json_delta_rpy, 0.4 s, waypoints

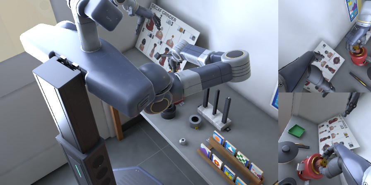R 475 2 959, -1 0 -100, 67 74 -1, 30, tips 15 24 124, 23 69 126, 7 69 125, -10 40 66, -22 39 60. L 516 189 1095, 0 0 -100, -83 56 0, 96, tips 15 12 123, 21 -106 124, 4 -106 125, -13 -107 122, -28 -104 102. Base. Camera -432 -672 1981, 48 50 -72, 65 -75 -8

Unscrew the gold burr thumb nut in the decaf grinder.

{"right": {"position": {"x": 2.6, "y": -0.9, "z": 0.1}, "rotation": {"roll": 0.1, "pitch": -0.1, "yaw": -41.3}, "thumb": {"thumb_x": 0.6, "thumb_y": -0.7, "thumb_z": -0.2}, "index": {"index_x": 0.0, "index_y": 0.1, "index_z": 0.0}, "middle": {"middle_x": 0.0, "middle_y": 0.1, "middle_z": 0.0}, "ring": {"ring_x": 0.0, "ring_y": 0.5, "ring_z": -0.2}, "little": {"little_x": 0.7, "little_y": 0.8, "little_z": -0.8}}, "left": {"position": {"x": 0.0, "y": -0.8, "z": -1.0}}, "base": {"forward": 0.1, "left": 0.0, "turn_left": 0.0}}
